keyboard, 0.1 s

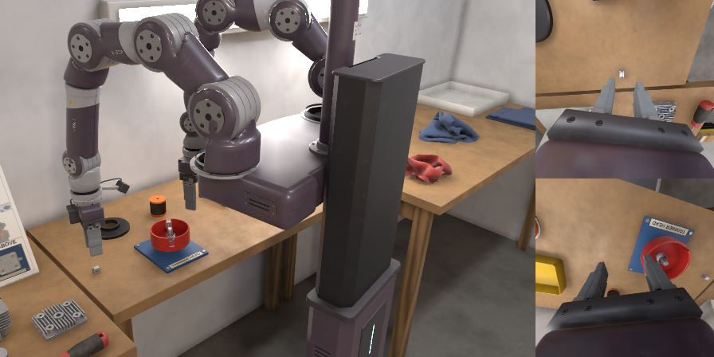R -167 634 1201, 0 100 -1, -35 0 -94, 64. L -393 674 1022, 1 100 -1, 51 -1 -86, 34. Base. Camera 1558, 2 43 90, 100 -4 0

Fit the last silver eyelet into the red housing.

R> d18 f1 w20 q4 L> a1 f2 q2
